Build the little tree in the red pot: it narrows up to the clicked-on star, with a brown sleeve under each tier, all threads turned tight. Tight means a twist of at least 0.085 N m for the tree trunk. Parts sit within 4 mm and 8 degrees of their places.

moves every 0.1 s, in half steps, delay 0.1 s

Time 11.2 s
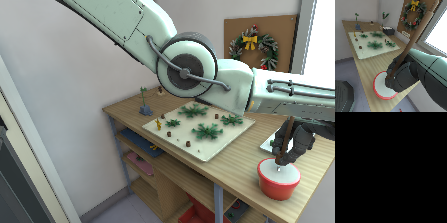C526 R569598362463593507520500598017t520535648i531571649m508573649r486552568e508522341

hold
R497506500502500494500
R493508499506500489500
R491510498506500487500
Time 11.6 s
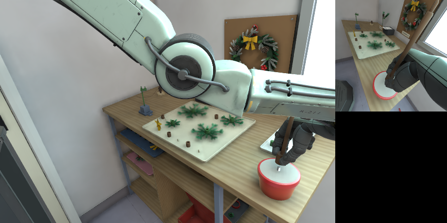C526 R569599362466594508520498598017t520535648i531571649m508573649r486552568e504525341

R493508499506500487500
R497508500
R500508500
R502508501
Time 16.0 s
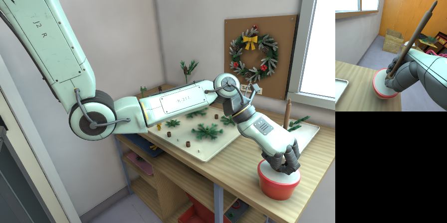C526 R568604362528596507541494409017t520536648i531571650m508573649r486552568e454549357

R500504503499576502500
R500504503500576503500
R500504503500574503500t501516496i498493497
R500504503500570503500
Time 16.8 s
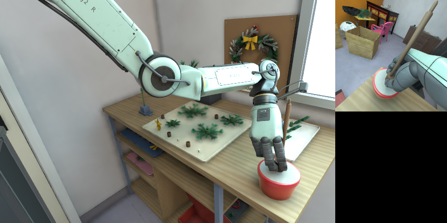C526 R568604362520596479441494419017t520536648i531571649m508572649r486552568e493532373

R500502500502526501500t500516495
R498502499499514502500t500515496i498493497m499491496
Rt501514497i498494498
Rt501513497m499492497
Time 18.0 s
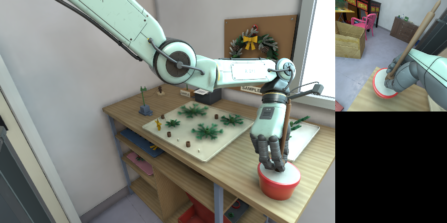C526 R568604362518596478425499434020t520533649i531572650m508573649r486552568e499527372

Rt500496500i500504500m500505500
R500500500t500495499i500509500m500508500r500498505
Rr501497508
Rt499500500r501497508
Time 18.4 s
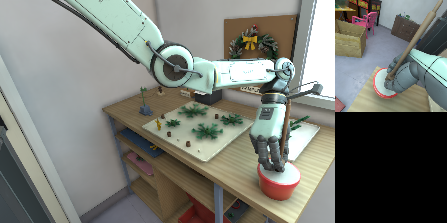C526 R568604362518596479425500434028t520529649i531576650m508578649r486552569e498528372

R500500500i500502500r500499506
Rr500499504
R502500501498498499500t500501500r500500503
R497500503493494492500
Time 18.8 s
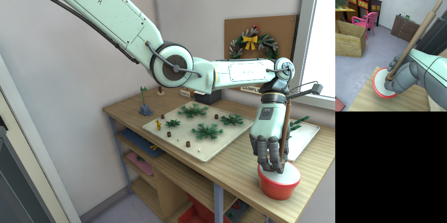C526 R568604362518596479425500433033t519529649i531582650m508582649r486548578e498528372

R494502508487484487500r500500501
R492502504490466490500
R494500498497448495500
R497500495500436497500
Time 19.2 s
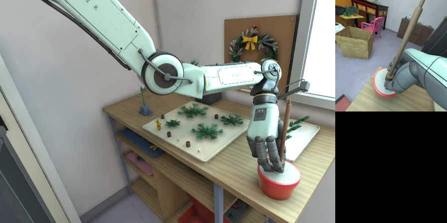C526 R567604362528593477435500424033t519530649i531582650m508582649r487548580e490534372

R498500493500428500500
R498500493500424500500
R498500493500422497500
R498502493500422497500
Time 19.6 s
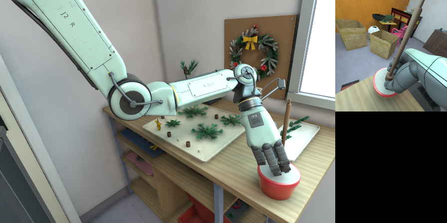C526 R567604362535593494483500402033t519530649i531582650m508582649r487548580e469545365

R501500493500426497500
R502500494500434497500
R502502494501440498500
R504502495501442498500
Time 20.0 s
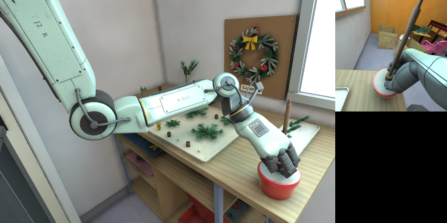C526 R567604362534593514537500407033t519530649i531582650m508582649r487548580e451549356

R503500497501448498500
R503500497501452498500
R503500497501456498500
R504500495501456498500
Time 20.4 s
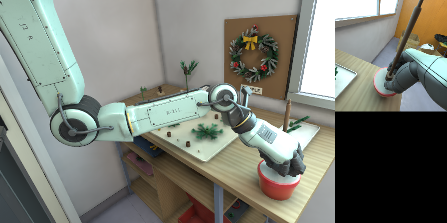C526 R567604361525593526571501430033t519530649i531582650m508582649r487548580e443550353

R505500497500456500500
R504500498500456500500
R504500498501456498500
R503500497501456498500
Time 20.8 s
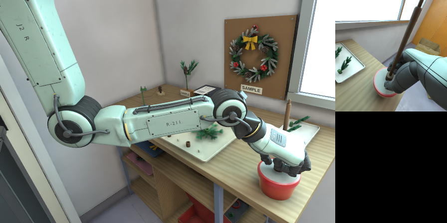C526 R568604361515593533590501457033t519530649i531582650m508582649r487548580e444550352

R503500497500456500500
R504500498500454500500
R506500499500448500500
R506500499500444500500
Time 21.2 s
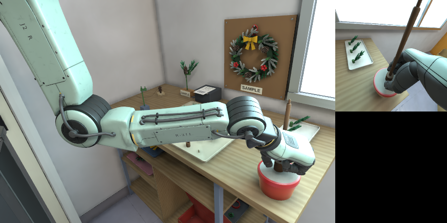C526 R568604361502593537600500495033t519530649i531582650m508582649r487548580e453549350

R506500499500444500500
R504500501500438500500
R506498502500428500500
R506498502500424500500
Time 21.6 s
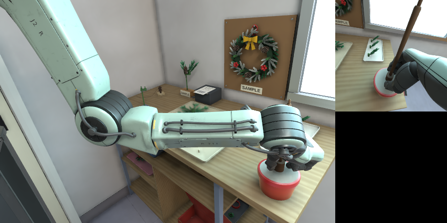C526 R568604361488593535594500533033t519530649i531582650m508582649r487548580e465546346

R506498502499430502500
R505500504499436502500
R503500505499438502500
R502500504500444500500
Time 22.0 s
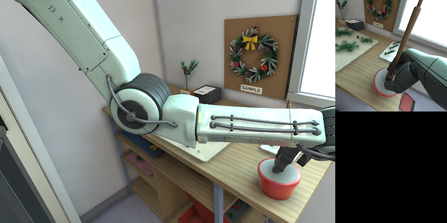C526 R569604361472593524564500577033t519530649i531582650m508582649r487548580e487537341

R502498504500450500500
R502500504499456502500
R503500503499466502500
R500498503500478500500
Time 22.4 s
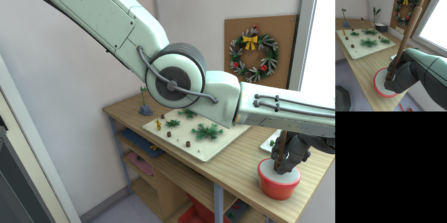C526 R569604361465593511530500595033t519530649i531582650m508582649r487548580e505524340

R499498502500490500500
hold
R498500499500500500500
hold
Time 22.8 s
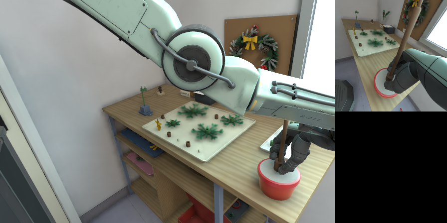C526 R569604362463593507520500598033t519530649i531582650m508582649r487548580e511519340

hold
hold
R502498501t500501500
R502498501t500504500i500496500m501497500
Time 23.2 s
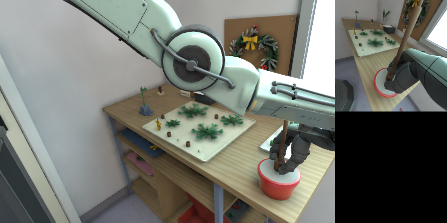C526 R569604362463593508520500598033t519530649i531582650m508582649r487548580e511519340

R502500501t500505500m501496500
Ri500496500
Rt500504500i500495500m500496500
Rt500504500m500496500
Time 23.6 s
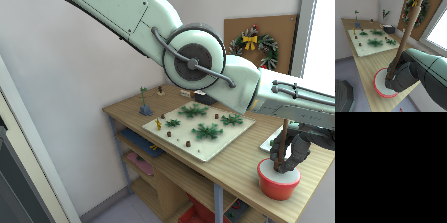C526 R569604362463593508520500598025t519534649i531578650m509578649r487548580e511518340

R500500500500504500500t500499500i500496500m500496500
R500500500500512500500t500506498i500498499m500499499
R500500497500526500500t502518494i499493497m499495497r500500497
R498500496500538500500t503529490i498488495m499490495r500500496
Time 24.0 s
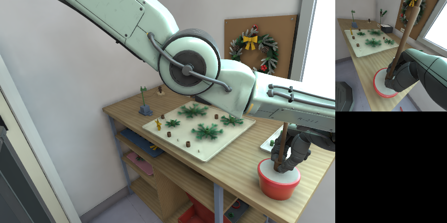C526 R569604362464593510526500597020t519535648i531574650m508575649r487548580e509521340

R497498497500546500500t503528490i498487496m499489496
R497498498500552500500t504529489i498486495m499488495r500500497
R498498499500556500500r500500497
R497500498500562500500t505528490r500500497
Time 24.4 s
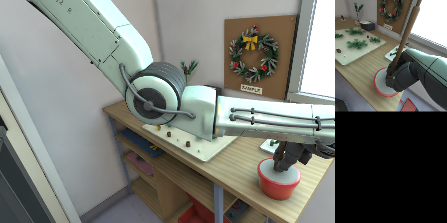C526 R569604361469593522559500581017t518538648i531574649m507574649r487548575e493534340

R497500498500568500500t505526491i497487496m500489496r500501497
R496500499498572499500t505524492i498488496r500501497
R496500499498572499500t504523492m500490496r500501497
R496500499500570500500t504521494i498489497m500492497r500501497
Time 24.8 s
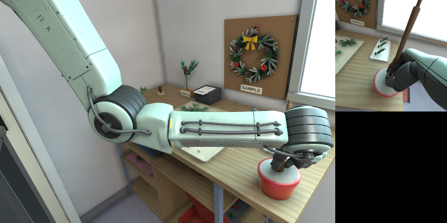C526 R568604361485593534591500541017t518538648i531574649m508574649r487549571e471544344

R496500499500564500500t504519494i498490497
R496500502498560499500i498491497r500501498
R496500502498554499500t504517495m500493497r500502499
R497500503500548500500t504516495
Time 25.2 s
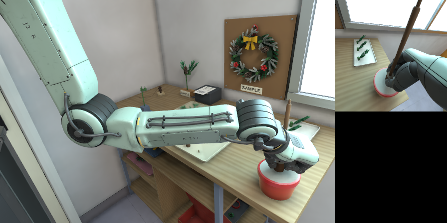C526 R568604361502593537600500494017t518538648i531574650m508574649r486551568e453549350

R499500502500546500500i498491497
R497500503499544502500
R497500503499544502500t504517495
R497500503500544500500t504518495
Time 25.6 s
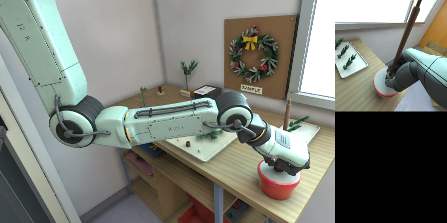C526 R568604361514593535592501460017t519537648i530574650m508574649r486552568e445550352

R497500503498542499500i499490497
R497500503497542500500
R499500504499546502500
R499500504499548502500
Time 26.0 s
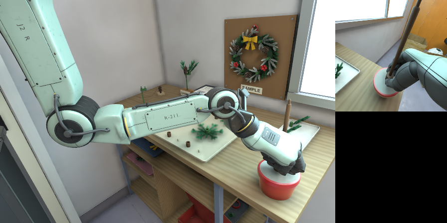C526 R567604361525593528574500432017t519537648i531574650m508574649r486552568e442550353

R499500504500548500500
R499500504500552500500
R499498504499558502500
R501500506499564502500t504516495i498491497
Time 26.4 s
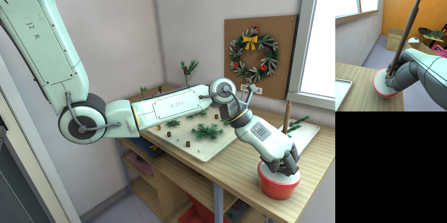C526 R567604362535593514537500407017t519537648i531574650m508574649r486552568e450549356

R502500507500572503500
R502500507500578503500
R502500507500580503500
R503498505500576503500
